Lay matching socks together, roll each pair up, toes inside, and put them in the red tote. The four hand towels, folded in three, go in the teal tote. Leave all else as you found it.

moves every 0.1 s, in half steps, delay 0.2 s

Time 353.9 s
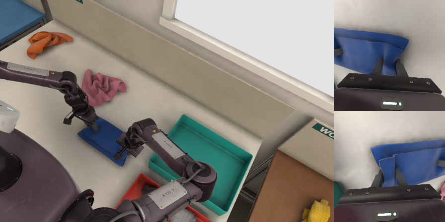C556 R483760364477596514419473552034e544665302 L443760390524596485419528552035e360661390

R500504500501500501497
hold
hold
R500500500500500500500 L500500500500500500500
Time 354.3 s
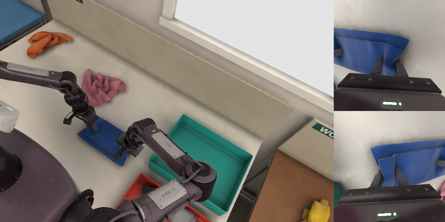C556 R483760364477596514419473552035e544665301 L443760390524596485419528552035e360661390

hold
hold
hold
hold
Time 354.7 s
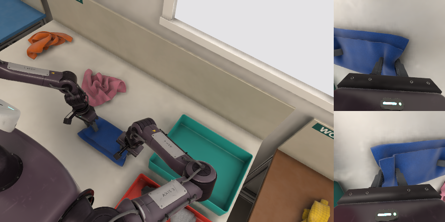C556 R483760364477596514419473552035e544665302 L443760390524596485419528552035e360661390

R497500500503500503491 L501500499500500497491
R496500501505500506500 L503500497499500496500
R494500503505500506500 L504500496497498494500
R494500503505500506500 L504502496497498494500
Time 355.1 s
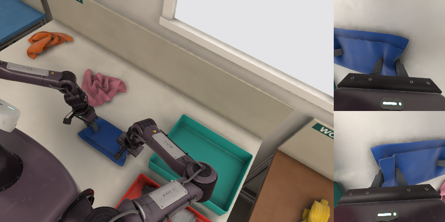C556 R483760364476596515419471552034e544665301 L443760390525596485420529552035e360661390

hold
hold
R499500499 L499500499500500500500
hold
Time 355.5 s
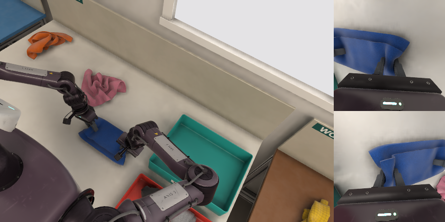C556 R482760365473595518420467551026e545666299 L443760389528595483420532551026e358661389

hold
R500500497
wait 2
R500500497500500500490 L499500499500500500490
R500500497500500500490 L499500499500500500490
R500500497500500500490 L499500499500500500490
hold
R500500497500500500491 L499500499501500501491
R500500497500500500491 L500500497501500501491
